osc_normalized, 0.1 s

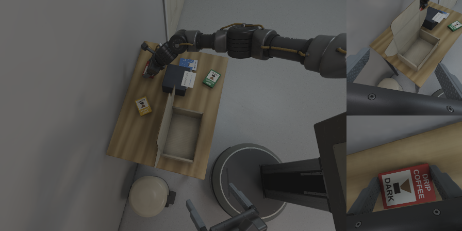R 665 -560 18, 50 -16 -85, -30 -95 0, 82. L 444 14 403, 41 -68 -61, -91 -29 -29, 110. Base. Camera 525 -33 953, 2 -29 -96, -100 1 -2

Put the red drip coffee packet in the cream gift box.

[-0.014, 0.002, 0.065, 0.000, 0.000, 0.000, -0.47, 0.000, 0.000, 0.000, 0.000, 0.000, 0.000, -1.00, 0.000, 0.000, 0.000]
